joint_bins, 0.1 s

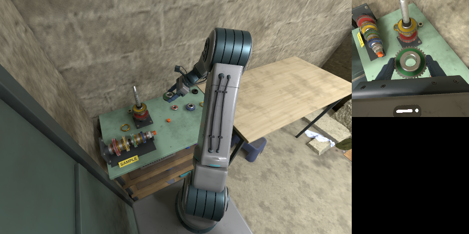R joints 36 34 8 100 47 60 56, 579 -116 206, 29 64 -71, 91 -41 0, 70. Torso joints 519. Camera -5 117 747, 60 -28 -75, -42 -91 0

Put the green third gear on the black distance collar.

122 123 129 126 128 129 138 139 128
